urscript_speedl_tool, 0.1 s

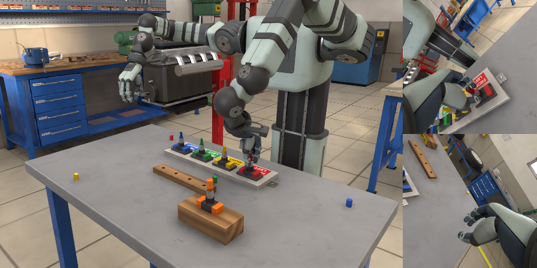R -230 257 1071, 1 100 0, -46 0 -89, 22, tips 12 22 104, 20 56 105, 5 57 105, -8 34 55. L 124 353 777, 1 100 1, -53 1 -85, 17, tips 13 -26 104, 21 -56 105, 5 -54 105, -9 -36 48. Base. Camera 411, 0 34 94, 100 0 0

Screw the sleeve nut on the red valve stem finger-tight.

speedl(in_tool([0.000, 0.000, 0.000, 0.00, 0.00, 0.00]), a=5) # right
rq_move(186) # right
set_thumb([0.000, 0.000, 0.000]) # right
set_index([0.000, 0.000, 0.000]) # right
set_middle([0.000, 0.000, 0.000]) # right
set_ring([0.000, 0.000, 0.000]) # right
speedl(in_tool([0.008, 0.001, -0.014, 0.00, 0.00, 0.00]), a=5) # left
rq_move(200) # left
set_thumb([-0.002, 0.019, 0.001]) # left
set_index([0.000, 0.000, 0.000]) # left
set_middle([0.000, 0.000, 0.000]) # left
set_ring([0.000, 0.000, 0.020]) # left
set_base([0.000, 0.000, 0.00])
